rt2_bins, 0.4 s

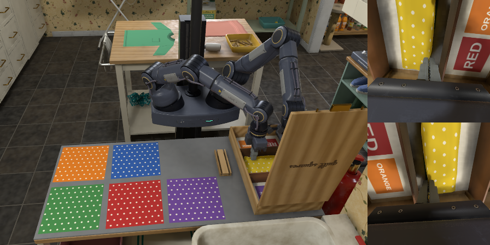R 516 184 42, 5 0 -100, 100 0 5, 2. L 516 308 42, 5 0 -100, -100 0 -5, 2. Base. Camera 1396 -219 946, -78 9 -62, 11 99 2

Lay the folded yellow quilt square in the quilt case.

0 126 128 117 128 138 128 255 126 128 117 127 138 128 255 128 128 128
